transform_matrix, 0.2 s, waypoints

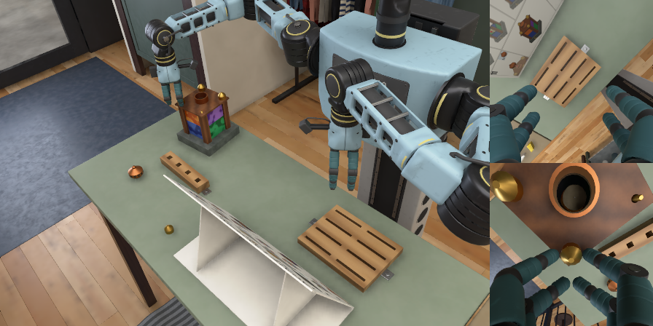R 290 -578 166, 2 -1 -100, 54 84 0, 26, tips 18 -22 131, 19 21 131, -19 9 127, -19 -9 127. L 252 51 251, 0 0 -100, -78 -63 0, 79, tips 19 48 131, 19 -48 131, -19 -48 131, -19 48 131. Base. Camera 802 453 895, -44 -60 -67, -75 65 -10
right matrix: -0.843 0.538 0.017 0.290 0.538 0.843 -0.006 -0.578 -0.018 0.004 -1.000 0.166; gripper: 0.026; thumb: 0.018 -0.022 0.131; index: 0.019 0.021 0.131; middle: -0.019 0.009 0.127; ring: -0.019 -0.009 0.127
left matrix: 0.626 -0.780 -0.004 0.252 -0.780 -0.626 0.003 0.051 -0.005 0.001 -1.000 0.251; gripper: 0.079; thumb: 0.019 0.048 0.131; index: 0.019 -0.048 0.131; middle: -0.019 -0.048 0.131; ring: -0.019 0.048 0.131
base: 0.000 0.000 0.000

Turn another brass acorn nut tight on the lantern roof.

right matrix: -0.991 -0.130 0.016 0.293 -0.130 0.991 0.008 -0.566 -0.017 0.006 -1.000 0.166; thumb: 0.018 -0.021 0.131; middle: -0.019 0.017 0.129; ring: -0.019 -0.017 0.129
left gripper: 0.080; middle: -0.019 -0.049 0.131; ring: -0.019 0.049 0.131
